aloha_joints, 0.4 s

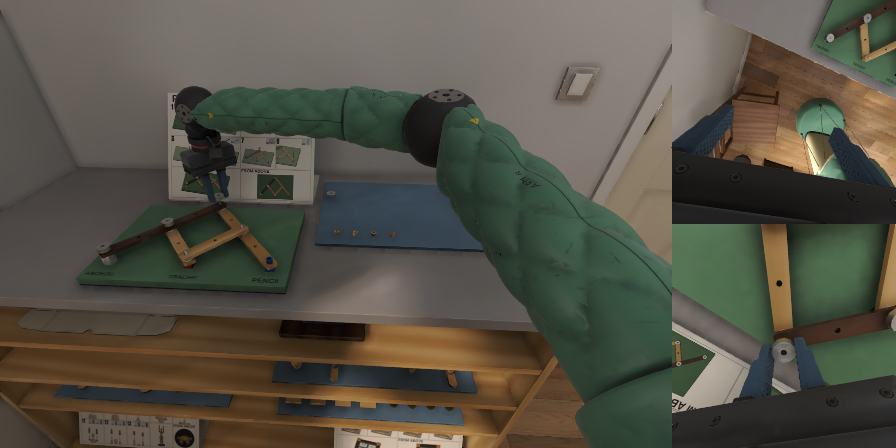R joints 98 3 -97 68 -80 87 -155, 867 210 79, 0 0 -100, -64 77 0, 25. L joints 169 67 -134 101 122 -116 30, 548 543 485, 0 0 -100, 0 -100 0, 110. Torso joints 538. Base. Head -6 34. Camera 150 -3 465, 82 -10 -57, -11 -99 1
[2.950, 1.172, -2.332, 1.766, 2.121, -2.023, 0.528, 1.00, 1.719, 0.044, -1.691, 1.178, -1.400, 1.513, -2.711, 0.23, 0.538, 0.000, 0.000, 0.000, -0.112, 0.594]

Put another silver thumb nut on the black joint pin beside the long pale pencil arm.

[2.950, 1.172, -2.332, 1.766, 2.121, -2.023, 0.528, 1.00, 1.710, 0.045, -1.695, 1.183, -1.407, 1.505, -2.707, 0.00, 0.538, 0.000, 0.000, 0.000, -0.112, 0.595]
